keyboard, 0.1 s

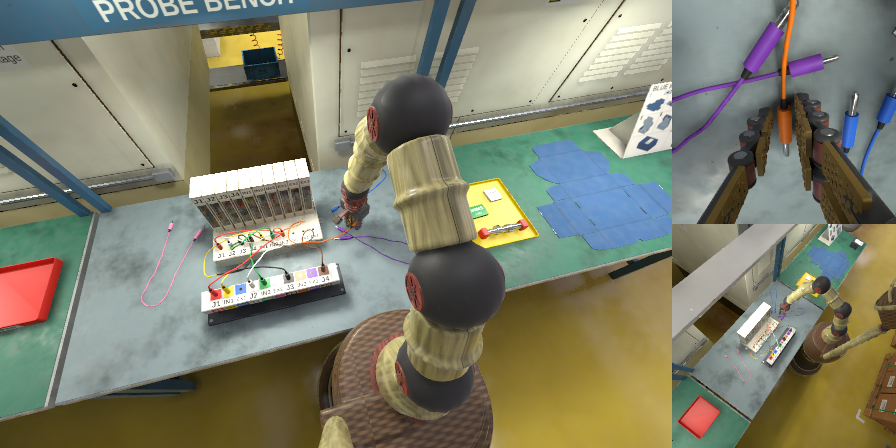R 71 897 543, 5 99 15, -72 -7 69, 21. Base. Camera 921, 0 86 52, 100 0 0

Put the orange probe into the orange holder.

> f1
